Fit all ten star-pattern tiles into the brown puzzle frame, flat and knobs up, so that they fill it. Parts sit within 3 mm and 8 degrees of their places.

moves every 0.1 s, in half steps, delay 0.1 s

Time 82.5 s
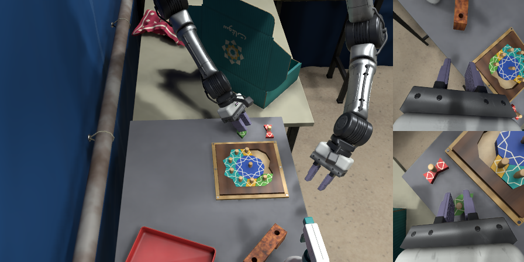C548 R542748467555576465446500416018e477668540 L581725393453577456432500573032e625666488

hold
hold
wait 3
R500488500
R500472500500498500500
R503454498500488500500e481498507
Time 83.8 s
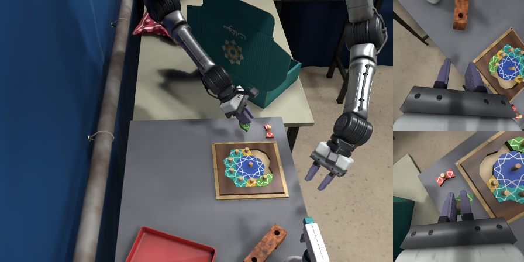C548 R544735464561576477464500407011e470670535 L581725393453577456432500573032e625666488

R517496463502462499500
R518498465502464499500
R517498463499464498500
R518498465499462498500
R517498463500462500500
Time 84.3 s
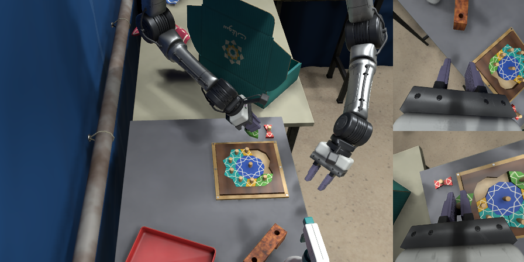C548 R548733454565576498498500400011e466675513 L581725393453577456432500573032e625666488

R517498460500464500500e509500406
R521504458500464500500
R518512458500464500500
R514526467500472500500
R507540481500482500500
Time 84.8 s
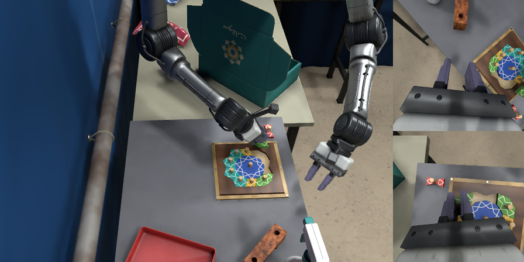C548 R553734444562576520531500405011e469675489 L581725393453577456432500573032e625666488

R503540493500490500500
R501530497
R499516498
hold
hold
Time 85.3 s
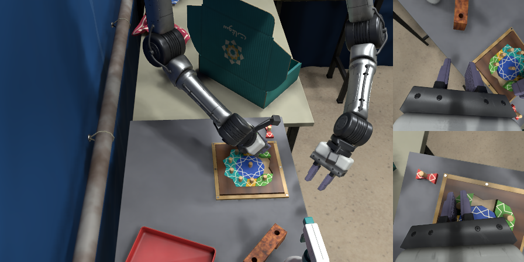C548 R554743441560576526540500408011e475673482 L581725393453577456432500573032e625666488

hold
R500502500501502502500
R500504500
R500508500
R500510500
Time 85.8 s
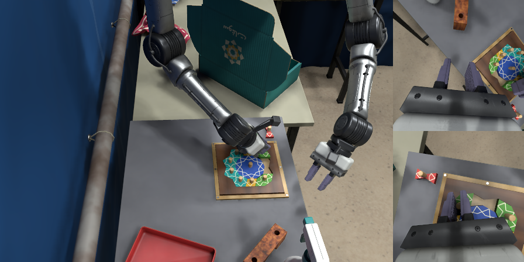C548 R554743441560576526539500408011e475673482 L581725393453577456432500573032e625666488

R501512502
R501510502
R501510502
R500508500
R500504500
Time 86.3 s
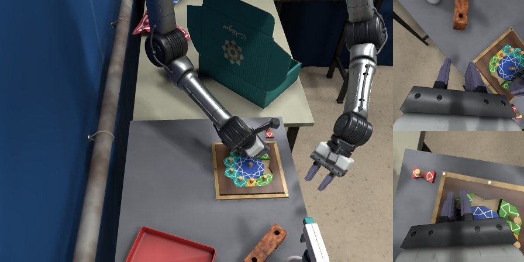C548 R554746441560576526539500408011e476673482 L581725393453577456432500573032e625666488

hold
hold
R500500500500500500510
R500500500500500500507
hold
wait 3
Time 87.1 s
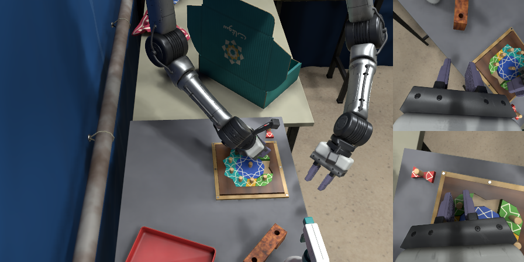C548 R554746441560576526539500408018e477673482 L581725393453577456432500573032e625666488

R500494500
R500484500
R501466502500504500500
R500446504500506500500
R501446516500510500514
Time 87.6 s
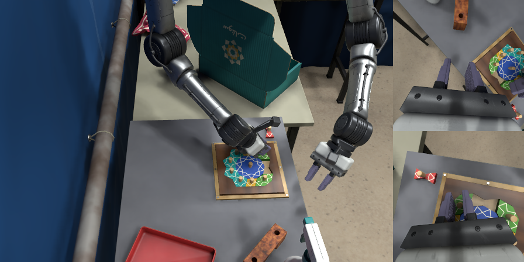C548 R554743441560576525538500408018e475673483 L581725393453577456432500573032e625666488

R503464531502516499500
R509488554501524497500
R512504573501530497500
R513514582501532497500e492502598
R511516581500530500500e497498595
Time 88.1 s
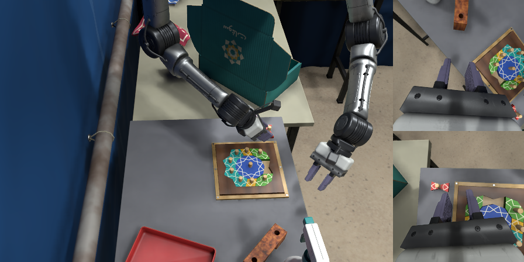C548 R555735450564575516524500403032e470675499 L581725393453577456432500573032e625666488

R507512567500524500500
R506508546500514500500
R504504524499508498500
hold
R501502502500500500500
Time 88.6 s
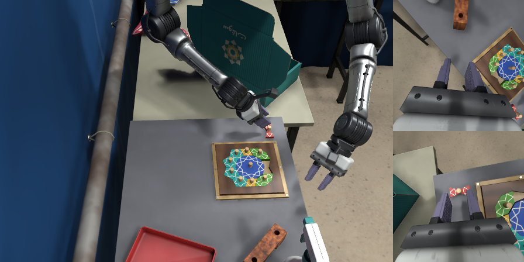C548 R558738467566575502503500400032e470675517 L581725393453577456432500573032e625666488

hold
R500500500
R503504501500500500490
R510512501
R522524500
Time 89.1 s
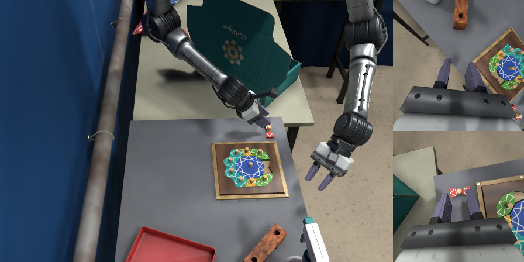C548 R558738467566575502503500400032e470674517 L581725393453577456432500573032e625666488

R533538500
R535540499
R528530499
R514518500
hold
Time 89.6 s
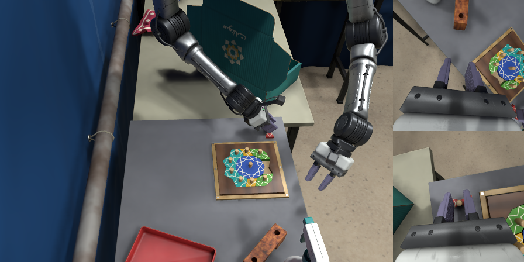C548 R565746467566575502503500400022e478675513 L581725393453577456432500573032e625666488

hold
R500500500500500500478
hold
hold
hold
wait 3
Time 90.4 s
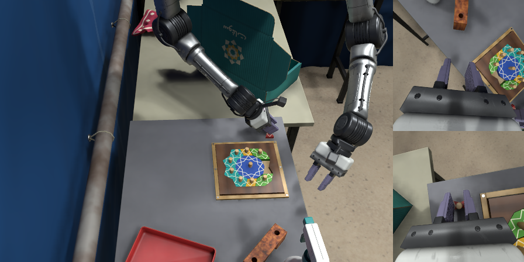C548 R566748467566575502503500400021e479675512 L581725393453577456432500573032e625666488

hold
hold
hold
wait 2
R500488500
R500474500
